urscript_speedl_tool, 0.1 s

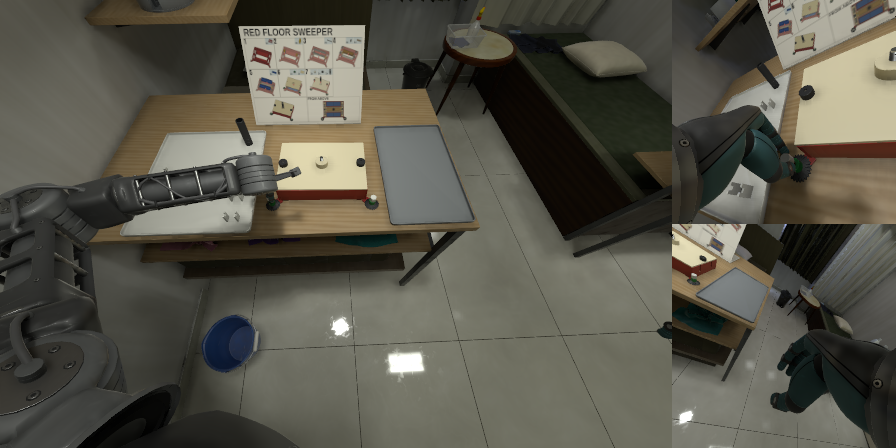R 498 367 -10, 0 100 0, 20 0 98, 36, tips 15 21 124, 24 72 126, 6 72 125, -10 41 66. L -202 549 398, 0 100 -1, 52 -1 -85, 5, tips 16 -31 124, 16 -59 126, 7 -44 65, -10 -42 58. Base. Head 29 61. Camera 1443, 0 88 48, 100 0 0

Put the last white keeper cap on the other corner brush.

speedl(in_tool([0.000, 0.000, 0.000, 0.00, 0.00, 0.00]), a=5) # right
rq_move(159) # right
set_thumb([0.000, 0.000, 0.000]) # right
set_index([0.000, 0.000, 0.000]) # right
set_middle([0.000, 0.000, 0.000]) # right
set_ring([0.000, 0.000, 0.000]) # right
speedl(in_tool([0.000, -0.001, 0.017, 0.00, 0.00, 0.00]), a=5) # left
rq_move(255) # left
set_thumb([0.000, 0.000, 0.000]) # left
set_index([0.000, 0.000, 0.000]) # left
set_middle([0.000, 0.000, 0.000]) # left
set_ring([0.000, 0.000, 0.000]) # left
set_base([0.000, 0.000, 0.00])
set_head([0.00, 0.00])
